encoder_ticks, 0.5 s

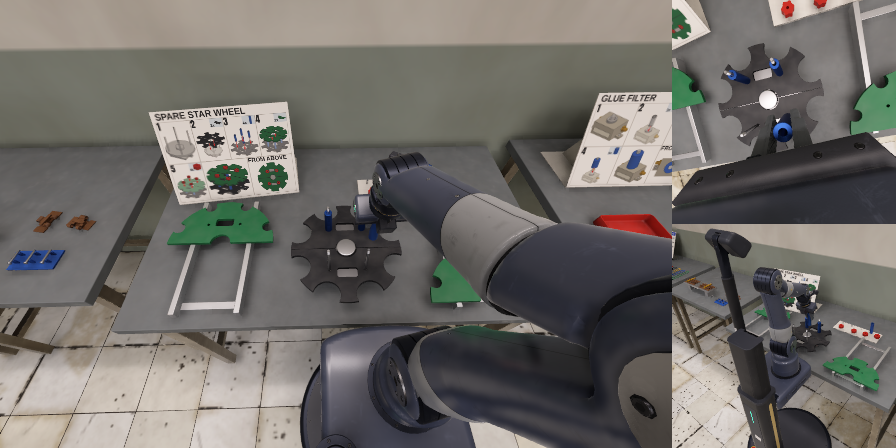R joints -10 -4 121 -4 43 11, 362 43 245, 34 1 -94, 3 -100 0, 21. Torso joints 539. Base. Head -3 54. Camera 12 150 734, 58 -3 -81, -5 -100 0
1934,2002,3429,2003,2535,2168,21,539,0,0,2048,2014,2668

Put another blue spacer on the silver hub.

1891,1972,3453,1985,2548,2222,0,539,0,0,2048,2014,2668
